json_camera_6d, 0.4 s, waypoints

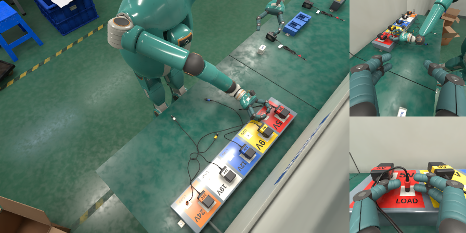R 443 -5 1110, 72 63 -29, -69 62 -37, 23, tips 0 -22 130, 12 19 131, -12 19 131. L 461 -430 1155, -33 94 4, -92 -33 22, 68, tips 0 43 145, 12 -42 146, -12 -42 146. Base. Camera 1841, -3 -50 -86
{"right": {"position": [0.443, -0.005, 1.110], "rotation": [0.057, -0.465, -0.883, -0.690, 0.621, -0.372], "gripper": 0.023, "thumb": [0.000, -0.022, 0.130], "index": [0.012, 0.019, 0.131], "middle": [-0.012, 0.019, 0.131]}, "left": {"position": [0.461, -0.430, 1.155], "rotation": [-0.225, -0.039, -0.974, -0.917, -0.331, 0.225], "gripper": 0.068, "thumb": [0.000, 0.043, 0.145], "index": [0.012, -0.042, 0.146], "middle": [-0.012, -0.042, 0.146]}, "base": [0.000, 0.000, 0.000]}

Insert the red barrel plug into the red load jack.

{"right": {"position": [0.385, -0.037, 1.101], "rotation": [0.132, -0.348, -0.928, -0.779, 0.543, -0.314], "gripper": 0.078, "thumb": [0.000, -0.052, 0.144], "index": [0.012, 0.050, 0.146], "middle": [-0.012, 0.050, 0.146]}, "left": {"position": [0.461, -0.430, 1.156], "rotation": [-0.225, -0.038, -0.974, -0.917, -0.331, 0.224], "gripper": 0.068, "thumb": [0.000, 0.042, 0.145], "index": [0.012, -0.042, 0.146], "middle": [-0.012, -0.042, 0.146]}, "base": [0.000, 0.000, 0.000]}
